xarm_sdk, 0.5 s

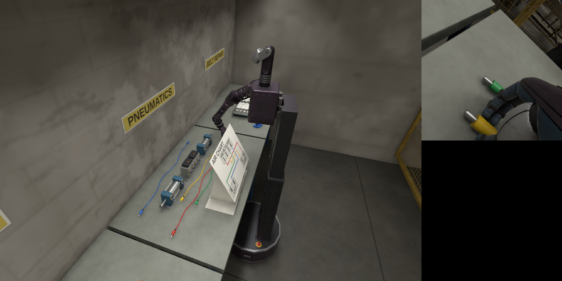R 338 -365 15, 13 -2 -99, -98 16 -13, 19, tips 13 24 105, 20 57 106, 5 56 106, -8 34 56, -18 33 51. Base. Camera 42 1296 1132, 20 -80 -56, -97 -24 0
arm.set_servo_cartesian([337.5, -365.2, 14.6, -172.3, -0.1, -99.0])
arm.set_gripper_position(204)
arm.move_thumb(12.7, 24.4, 104.8)
arm.move_index(19.9, 57.0, 105.6)
arm.move_middle(5.2, 55.8, 105.7)
arm.move_ring(-8.2, 33.8, 55.9)
arm.move_little(-18.2, 32.8, 50.6)
base.move(0.0, 0.0, 0.0)

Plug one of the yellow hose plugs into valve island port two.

arm.set_servo_cartesian([339.5, -366.0, 41.9, -172.0, 0.0, -99.0])
arm.set_gripper_position(0)
arm.move_thumb(13.2, 32.8, 103.3)
arm.move_index(19.9, 49.8, 105.5)
arm.move_middle(5.2, 48.4, 105.6)
arm.move_ring(-8.2, 33.8, 56.0)
arm.move_little(-17.9, 32.8, 50.8)
base.move(-0.1, 0.1, 0.0)
